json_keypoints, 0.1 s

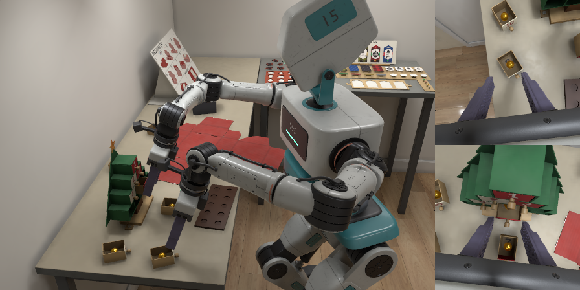R 586 -37 902, 32 -11 -94, -35 -94 -1, 56. L 544 203 905, 32 -12 -94, -35 -94 0, 56. Base. Camera 587 1027 1649, -17 -85 -50, -98 21 -3
{"right": {"points": [547.8, -23.8, 1015.3, 599.8, -1.9, 902.8, 573.2, -72.8, 902.2]}, "left": {"points": [505.7, 217.9, 1018.0, 530.8, 167.9, 905.3, 557.2, 239.0, 905.1]}, "base": [0.0, 0.0, 0.000]}

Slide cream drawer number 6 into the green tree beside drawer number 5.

{"right": {"points": [528.1, -26.0, 1014.3, 580.0, -4.1, 901.8, 553.3, -75.0, 901.2]}, "left": {"points": [505.6, 218.0, 1017.9, 530.7, 168.0, 905.2, 557.1, 239.1, 905.0]}, "base": [-0.1, 0.0, 0.000]}
